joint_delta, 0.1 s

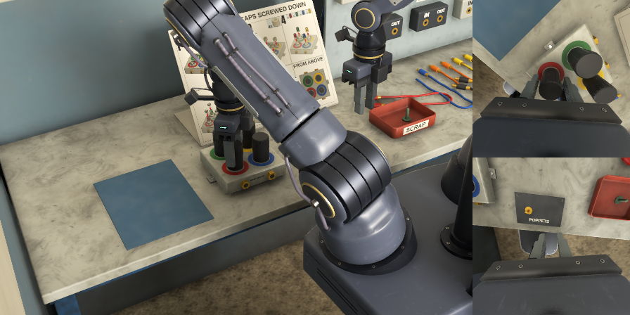R joints -29 30 -14 114 -18 45 21, 399 -118 154, 0 0 -100, 15 -99 0, 24. L joints 7 46 15 97 -43 48 -100, 491 175 78, 0 0 -100, 71 -71 0, 50. Torso joints 526. Base. Camera -525 679 860, 73 -37 -57, -48 -88 -5

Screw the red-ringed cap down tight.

L454492435501555476758500
